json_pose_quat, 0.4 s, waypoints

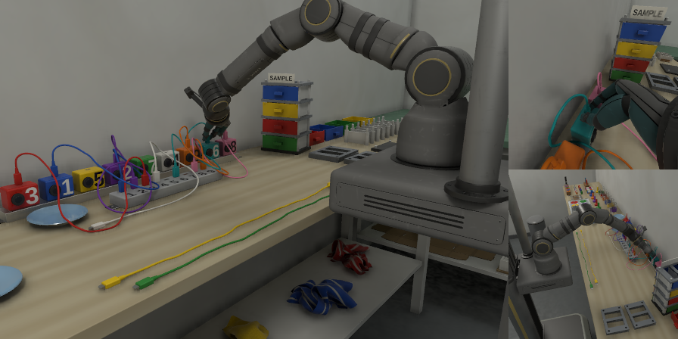R 677 -15 80, 65 -1 -76, 0 -100 0, 2, tips 15 27 104, 14 46 104, 6 38 52. Base. Camera -209 860 326, 61 -74 -26, -77 -64 0
{"arm": {"position": [0.677, -0.015, 0.080], "rotation": [0.002, 0.939, -0.002, 0.345], "gripper": 0.002, "thumb": [0.015, 0.027, 0.104], "index": [0.014, 0.046, 0.104], "middle": [0.006, 0.038, 0.052]}, "base": [0.000, 0.000, 0.000]}

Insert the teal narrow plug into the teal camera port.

{"arm": {"position": [0.676, -0.013, 0.082], "rotation": [0.002, 0.939, -0.001, 0.345], "gripper": 0.003, "index": [0.014, 0.048, 0.104]}}
